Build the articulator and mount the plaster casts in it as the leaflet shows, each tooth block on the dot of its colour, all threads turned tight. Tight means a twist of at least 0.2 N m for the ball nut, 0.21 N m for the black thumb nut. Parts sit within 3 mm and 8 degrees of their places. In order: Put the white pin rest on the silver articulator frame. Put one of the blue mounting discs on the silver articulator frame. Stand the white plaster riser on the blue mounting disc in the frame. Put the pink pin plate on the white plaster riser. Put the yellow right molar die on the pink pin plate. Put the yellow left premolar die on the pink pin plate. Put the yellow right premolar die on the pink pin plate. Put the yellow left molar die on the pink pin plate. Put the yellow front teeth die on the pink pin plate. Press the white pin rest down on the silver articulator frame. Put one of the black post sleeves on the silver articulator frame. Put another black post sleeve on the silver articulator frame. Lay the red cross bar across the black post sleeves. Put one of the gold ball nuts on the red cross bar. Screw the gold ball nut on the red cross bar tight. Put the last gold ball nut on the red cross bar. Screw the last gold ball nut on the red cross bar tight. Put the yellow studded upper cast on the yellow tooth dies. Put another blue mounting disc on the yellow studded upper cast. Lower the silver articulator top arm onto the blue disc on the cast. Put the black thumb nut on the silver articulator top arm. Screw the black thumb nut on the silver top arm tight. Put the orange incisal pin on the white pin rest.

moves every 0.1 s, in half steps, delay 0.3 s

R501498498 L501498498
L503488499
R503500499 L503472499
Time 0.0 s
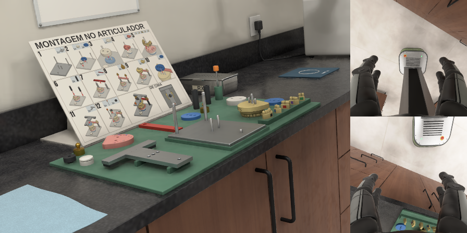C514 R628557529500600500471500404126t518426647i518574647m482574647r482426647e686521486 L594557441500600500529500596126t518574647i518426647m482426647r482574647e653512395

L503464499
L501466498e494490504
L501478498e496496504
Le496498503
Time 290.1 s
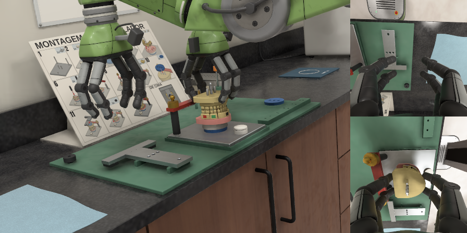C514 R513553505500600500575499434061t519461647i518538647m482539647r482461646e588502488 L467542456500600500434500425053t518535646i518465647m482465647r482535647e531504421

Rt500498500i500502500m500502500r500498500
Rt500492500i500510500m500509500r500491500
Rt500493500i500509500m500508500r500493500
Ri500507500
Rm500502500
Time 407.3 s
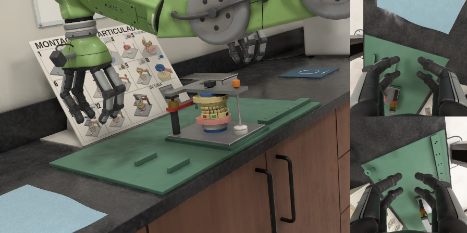C514 R543544565499600498551499414026t519479647i518521647m482521647r482479647e595498511 L455547467500600500411500545037t518527647i518473646m482474646r482527646e519505429

hold
hold
hold
hold
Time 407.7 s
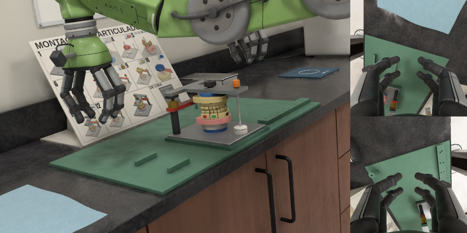C514 R544544568500600499555499417026t519479647i518521647m482521647r482479647e594497512 L455547467500600500411500545037t518527647i518473646m482474646r482527646e519505429

hold
hold
hold
hold
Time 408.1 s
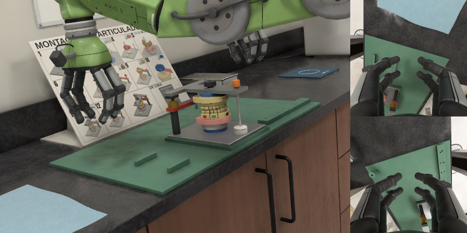C514 R544544568500600499555499417026t519479647i518521647m482521647r482479647e594498512 L455547467500600500411500545037t518527647i518473646m482474646r482527646e519505429

hold
hold
hold
hold
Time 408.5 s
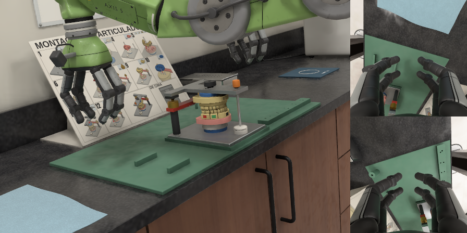C514 R544544568500600500555500417026t519479647i518521647m482521647r482479647e594498512 L455547467500600500411500545037t518527647i518473646m482474646r482527646e519505429

done
